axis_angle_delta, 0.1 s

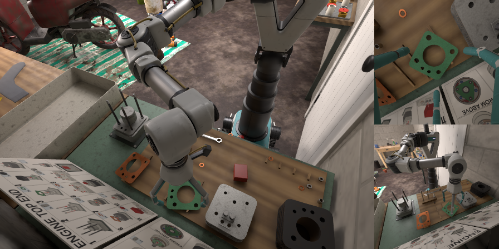R 652 -187 65, 0 0 -100, 96 27 0, 122, tips 0 -67 199, 58 33 200, -58 34 199. Base. Camera 846 -64 662, -57 -25 -78, -32 94 -7

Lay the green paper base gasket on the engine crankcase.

position: 0.0 0.0 -0.7; rotation: -0.45 -0.47 -0.76 0.7; gripper: 12.2; thumb: 0.0 0.0 0.0; index: 0.0 0.0 0.0; middle: 0.0 0.0 0.0
base: 0.0 0.0 0.0
